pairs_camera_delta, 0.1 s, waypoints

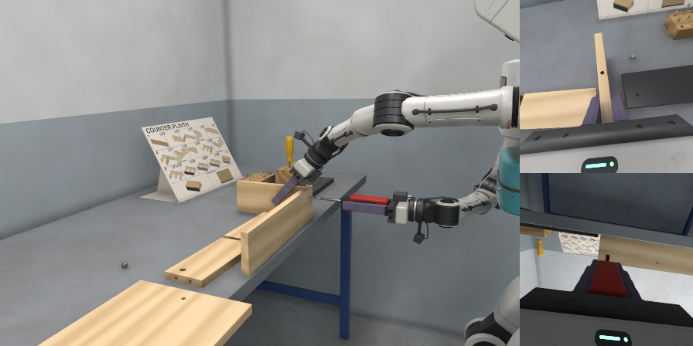R 257 87 1230, -90 -8 42, -43 21 -88, 42. L 57 82 1326, -58 69 43, 42 -19 89, 18. Base. Camera 420, -3 -98 -21

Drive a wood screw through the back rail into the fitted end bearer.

R: position x=-11 y=-2 z=+10 rotation rx=-0.4 ry=+0.7 rz=-0.9 grip=-10 | L: position x=+13 y=+0 z=+1 rotation rx=+0.0 ry=+0.7 rz=-0.9 grip=-18 | base forward=+1 left=+0 turn_left=+0.0
